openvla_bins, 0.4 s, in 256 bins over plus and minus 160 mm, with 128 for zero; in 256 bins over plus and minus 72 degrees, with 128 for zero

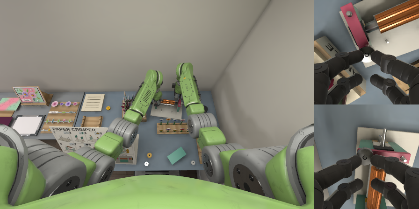R 145 -59 899, 0 47 88, -3 88 -47, 11, tips 18 -13 146, 18 13 147, -18 13 147, -18 -13 147. L -16 -18 880, 0 46 89, 84 48 -25, 9, tips 18 13 146, 18 -12 146, -18 -13 147, -18 13 146. Base. Head 0 62. Camera 895, 0 -47 -88

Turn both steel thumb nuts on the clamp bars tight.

133 137 124 128 88 54 22 128 128 128 128 128 128 128 128 128 128 128 128 129 126 124 128 126 125 33 128 128 128 128 127 128 128 128 128 128 128 128 128 128 128 128 128
